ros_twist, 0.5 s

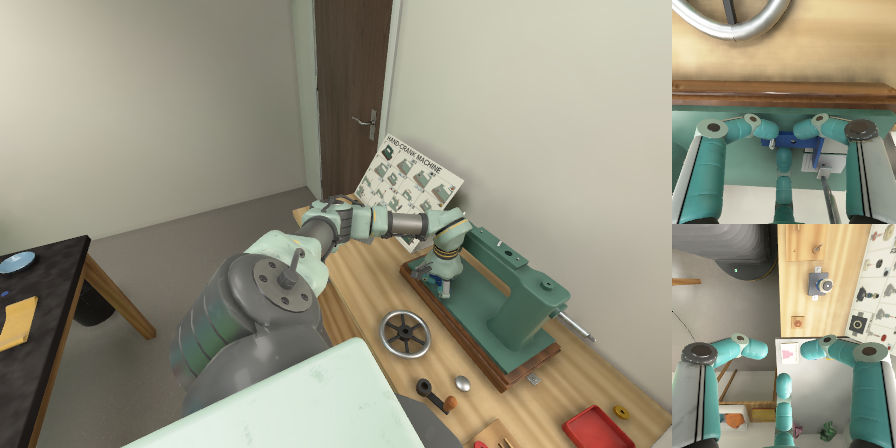R 304 -349 397, 0 0 -100, 86 -51 0, 40, tips 0 -28 133, 24 14 133, -24 14 133. L 533 372 63, 15 -5 -99, -50 86 -12, 25, tips 0 20 131, 15 -7 131, -21 -12 133. Base. Head 65 41. Camera 61 76 708, 32 68 -65, 90 -43 0

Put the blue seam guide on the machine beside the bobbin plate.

right_twist: {linear: {x: 0.000, y: 0.000, z: 0.000}, angular: {x: 0.00, y: 0.00, z: 0.00}}
right_gripper: {position: 0.040}
right_thumb: {thumb_x: 0.000, thumb_y: 0.000, thumb_z: 0.000}
right_index: {index_x: 0.000, index_y: 0.000, index_z: 0.000}
right_middle: {middle_x: 0.000, middle_y: 0.000, middle_z: 0.000}
left_twist: {linear: {x: -0.003, y: 0.000, z: 0.005}, angular: {x: 0.00, y: 0.00, z: 0.00}}
left_gripper: {position: 0.031}
left_thumb: {thumb_x: 0.000, thumb_y: 0.006, thumb_z: 0.001}
left_index: {index_x: 0.002, index_y: -0.001, index_z: 0.000}
left_middle: {middle_x: 0.003, middle_y: 0.002, middle_z: 0.000}
cmd_vel: {linear: {x: 0.000, y: 0.000}, angular: {z: 0.000}}
head: {pan: 0.00, tilt: 0.00}
